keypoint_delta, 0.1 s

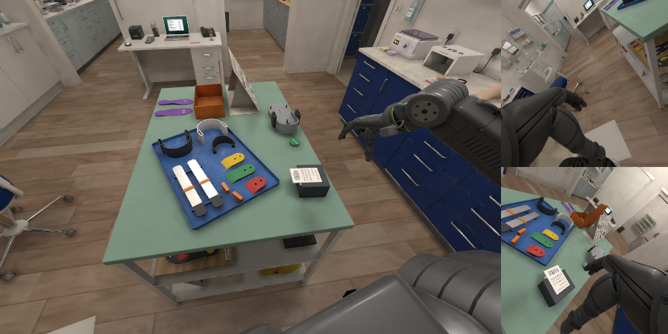R 287 358 419, 0 100 0, -39 0 92, 81, tips 13 -11 103, 20 89 104, 5 90 105, -9 33 55, -18 32 50. L -642 561 -130, 0 100 1, 52 0 -85, 70, tips 13 2 105, 20 -81 105, 5 -81 105, -8 -33 56, -18 -32 50. Base. Head -22 46. Camera 680, 0 72 69, 100 0 0

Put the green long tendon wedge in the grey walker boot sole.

R500500500t500500500i500500500m500500500r500500500l500500500 L501500500501499496497499504t500500500i500500500m500500500r500500500l500500500 B498448501
